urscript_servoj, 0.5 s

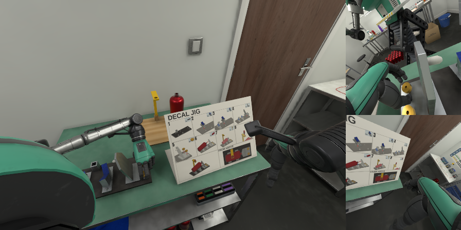R joints 38 23 -38 128 18 -112 48, 424 -75 236, 0 0 -100, 100 0 0, 96, tips 15 -12 123, 21 106 124, 4 106 125, -13 107 122, -28 104 102. L joints 19 60 -30 88 103 -101 -108, 306 329 42, -19 -8 -98, 52 84 -17, 38, tips 15 -20 125, 24 -72 125, 6 -73 126, -9 -40 66, -22 -39 59. Torso joints 333. Base. Head 30 34. Camera 97 44 584, 69 41 -60, 50 -87 -2
servoj([0.6646, 0.3966, -0.6682, 2.2427, 0.3143, -1.9505, 0.8342]) # right
rq_move(0) # right
set_thumb([0.015, -0.012, 0.123]) # right
set_index([0.021, 0.106, 0.124]) # right
set_middle([0.004, 0.106, 0.125]) # right
set_ring([-0.013, 0.107, 0.122]) # right
set_little([-0.028, 0.104, 0.102]) # right
servoj([0.3332, 1.0516, -0.5269, 1.5276, 1.8051, -1.7667, -1.8802]) # left
rq_move(155) # left
set_thumb([0.015, -0.020, 0.125]) # left
set_index([0.024, -0.072, 0.125]) # left
set_middle([0.006, -0.073, 0.126]) # left
set_ring([-0.009, -0.040, 0.066]) # left
set_little([-0.022, -0.039, 0.059]) # left
set_torso([0.333])
set_base([0.000, 0.000, 0.0000])
set_head([0.5194, 0.6010])

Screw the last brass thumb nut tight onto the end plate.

servoj([0.6640, 0.3974, -0.6672, 2.2430, 0.3149, -1.9499, 0.8338]) # right
servoj([0.3216, 1.0172, -0.5081, 1.5221, 1.8554, -1.7084, -1.7106]) # left
set_middle([0.006, -0.074, 0.126]) # left
set_little([-0.022, -0.039, 0.060]) # left
set_base([0.000, 0.000, -0.0001])
